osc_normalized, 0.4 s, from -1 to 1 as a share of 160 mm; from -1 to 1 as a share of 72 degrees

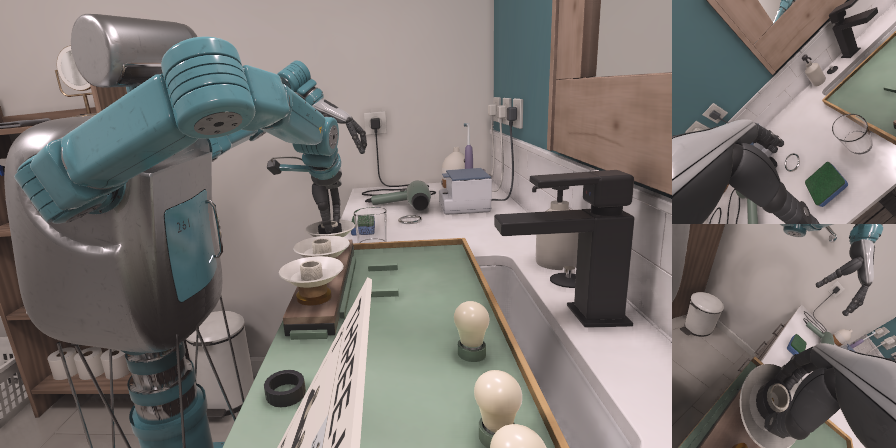R 425 53 110, 0 1 -100, 6 100 1, 42, tips 11 18 124, 25 74 125, 6 75 126. L 428 333 227, 0 0 -100, -100 0 0, 96, tips 15 12 123, 21 -106 124, 4 -106 125. Base. Camera 567 -836 368, -14 95 -28, 99 11 -9

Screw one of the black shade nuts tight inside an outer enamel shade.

[0.000, 0.005, 0.001, -0.002, -0.003, -0.075, 0.44, 0.009, 0.004, 0.000, 0.000, 0.000, 0.000, 0.000, 0.000, 0.000, 0.000, 0.000, 0.000, 0.000, 0.000, 0.000, -1.00, 0.000, 0.000, 0.000, 0.000, 0.000, 0.000, 0.000, 0.000, 0.000, 0.000, 0.000, 0.000]
